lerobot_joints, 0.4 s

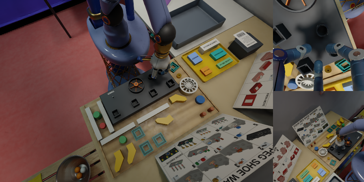R joints -30 12 -18 130 2 38 -110, 386 73 115, 2 -4 -100, -51 86 -4, 32, tips 0 -23 146, 21 12 146, -22 12 146. Torso joints 516. Base. Camera 670 -166 726, -37 14 -92, 48 87 -6
{"j1.pos": -30.5, "j2.pos": 12.3, "j3.pos": -17.6, "j4.pos": 130.1, "j5.pos": 2.5, "j6.pos": 37.7, "j7.pos": -109.6, "grip.pos": 22, "thumb_x.pos": 0.0, "thumb_y.pos": -23.2, "thumb_z.pos": 146.2, "index_x.pos": 20.7, "index_y.pos": 11.8, "index_z.pos": 145.9, "middle_x.pos": -21.6, "middle_y.pos": 12.3, "middle_z.pos": 146.4, "t1.pos": 516.4, "forward.pos": 0.0, "left.pos": 0.0, "turn_left.pos": 0.0}

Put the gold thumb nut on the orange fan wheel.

{"j1.pos": -39.8, "j2.pos": 22.7, "j3.pos": -14.9, "j4.pos": 119.7, "j5.pos": 8.7, "j6.pos": 38.6, "j7.pos": -97.6, "grip.pos": 23, "thumb_x.pos": 0.0, "thumb_y.pos": -24.7, "thumb_z.pos": 147.0, "index_x.pos": 21.1, "index_y.pos": 11.9, "index_z.pos": 146.1, "middle_x.pos": -22.0, "middle_y.pos": 12.5, "middle_z.pos": 146.5, "t1.pos": 516.8, "forward.pos": 0.1, "left.pos": 0.0, "turn_left.pos": 0.0}
